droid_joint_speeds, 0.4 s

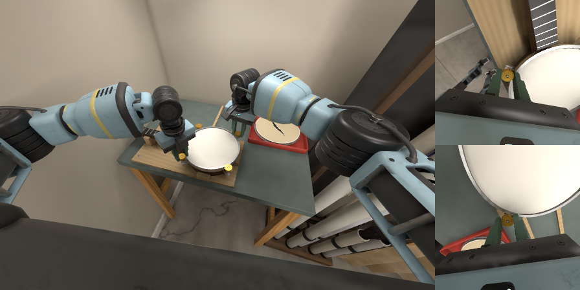R joints 106 -2 -89 43 -94 87 66, 616 -11 73, 0 0 -100, 35 94 0, 25. L joints 101 41 -85 106 83 -91 -67, 471 182 74, -1 0 -100, 74 -67 -1, 24. Torso joints 452. Base. Camera 164 11 502, 65 9 -75, 14 -99 0

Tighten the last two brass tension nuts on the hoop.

[0.00, 0.00, 0.02, 0.01, -0.03, 0.02, 2.01, 1.00, 0.02, 0.00, -0.02, 0.01, 0.00, 0.01, -1.97, 1.00, -0.001, 0.000, 0.000, 0.000]
